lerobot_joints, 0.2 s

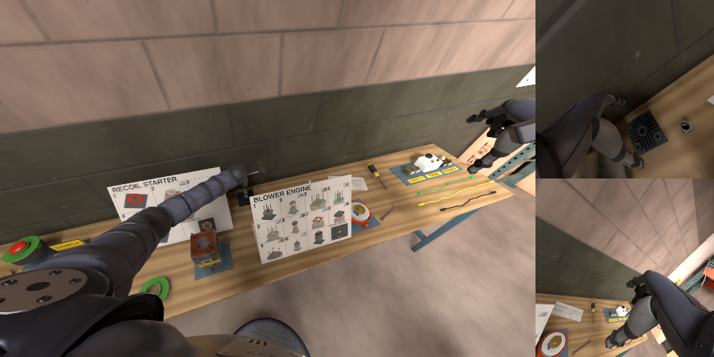R joints 73 73 -45 128 51 -73 52, 538 -300 1414, 50 0 -87, 87 0 50, 70, tips 15 -13 123, 15 101 125, 6 43 74, -10 40 66, -22 39 59. L joints 41 31 -50 69 17 -62 67, 653 293 955, 2 -4 -100, -86 -51 0, 96, tips 15 12 123, 24 -106 124, 7 -107 125, -10 -40 66, -21 -39 60. Torso joints 914. Base. Camera 127 22 1626, 66 19 -72, 27 -96 0
{"right_j1.pos": 72.7, "right_j2.pos": 72.9, "right_j3.pos": -45.2, "right_j4.pos": 128.1, "right_j5.pos": 51.0, "right_j6.pos": -72.9, "right_j7.pos": 51.9, "right_grip.pos": 73, "right_thumb_x.pos": 14.6, "right_thumb_y.pos": -12.6, "right_thumb_z.pos": 122.6, "right_index_x.pos": 15.1, "right_index_y.pos": 101.1, "right_index_z.pos": 125.2, "right_middle_x.pos": 6.1, "right_middle_y.pos": 43.1, "right_middle_z.pos": 74.0, "right_ring_x.pos": -10.2, "right_ring_y.pos": 40.3, "right_ring_z.pos": 66.1, "right_little_x.pos": -21.8, "right_little_y.pos": 38.8, "right_little_z.pos": 59.3, "left_j1.pos": 40.7, "left_j2.pos": 30.9, "left_j3.pos": -50.4, "left_j4.pos": 68.7, "left_j5.pos": 16.7, "left_j6.pos": -62.3, "left_j7.pos": 67.4, "left_grip.pos": 100, "left_thumb_x.pos": 15.0, "left_thumb_y.pos": 11.9, "left_thumb_z.pos": 122.5, "left_index_x.pos": 23.8, "left_index_y.pos": -105.8, "left_index_z.pos": 124.1, "left_middle_x.pos": 6.6, "left_middle_y.pos": -106.6, "left_middle_z.pos": 125.2, "left_ring_x.pos": -9.8, "left_ring_y.pos": -39.9, "left_ring_z.pos": 66.4, "left_little_x.pos": -21.3, "left_little_y.pos": -39.0, "left_little_z.pos": 59.7, "t1.pos": 914.3, "forward.pos": 0.0, "left.pos": 0.0, "turn_left.pos": 0.0}

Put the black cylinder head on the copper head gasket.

{"right_j1.pos": 72.7, "right_j2.pos": 73.0, "right_j3.pos": -45.2, "right_j4.pos": 128.1, "right_j5.pos": 51.0, "right_j6.pos": -72.8, "right_j7.pos": 51.9, "right_grip.pos": 73, "right_thumb_x.pos": 14.6, "right_thumb_y.pos": -12.6, "right_thumb_z.pos": 122.6, "right_index_x.pos": 15.1, "right_index_y.pos": 105.3, "right_index_z.pos": 123.3, "right_middle_x.pos": 6.2, "right_middle_y.pos": 43.1, "right_middle_z.pos": 74.0, "right_ring_x.pos": -10.3, "right_ring_y.pos": 40.4, "right_ring_z.pos": 65.3, "right_little_x.pos": -21.5, "right_little_y.pos": 38.8, "right_little_z.pos": 59.3, "left_j1.pos": 39.9, "left_j2.pos": 29.0, "left_j3.pos": -50.8, "left_j4.pos": 64.3, "left_j5.pos": 15.1, "left_j6.pos": -58.5, "left_j7.pos": 67.9, "left_grip.pos": 100, "left_thumb_x.pos": 15.0, "left_thumb_y.pos": 12.0, "left_thumb_z.pos": 122.5, "left_index_x.pos": 23.0, "left_index_y.pos": -106.0, "left_index_z.pos": 124.0, "left_middle_x.pos": 6.6, "left_middle_y.pos": -106.6, "left_middle_z.pos": 125.2, "left_ring_x.pos": -10.1, "left_ring_y.pos": -39.9, "left_ring_z.pos": 66.4, "left_little_x.pos": -21.2, "left_little_y.pos": -39.0, "left_little_z.pos": 59.7, "t1.pos": 914.3, "forward.pos": 0.0, "left.pos": 0.0, "turn_left.pos": 0.0}
